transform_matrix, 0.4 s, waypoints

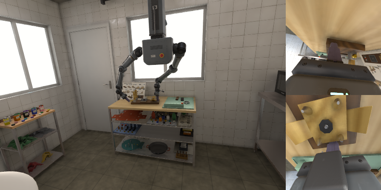R 302 102 44, 0 0 -100, 99 14 0, 0. L 191 508 49, 8 -69 -72, 99 13 -1, 0. Base. Camera -1673 -373 655, 91 32 -25, 32 -95 -7
right matrix: -0.143 0.990 -0.004 0.302 0.990 0.143 -0.003 0.102 -0.003 -0.005 -1.000 0.044; gripper: 0.000
left matrix: -0.099 0.992 0.082 0.191 0.711 0.129 -0.692 0.508 -0.696 -0.010 -0.718 0.049; gripper: 0.000
base: 0.000 0.000 0.000

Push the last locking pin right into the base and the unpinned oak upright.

right matrix: -0.138 0.990 0.001 0.302 0.990 0.138 -0.004 0.104 -0.004 0.000 -1.000 0.033; gripper: 0.005
left matrix: -0.099 0.992 0.082 0.190 0.712 0.129 -0.690 0.509 -0.695 -0.010 -0.719 0.050
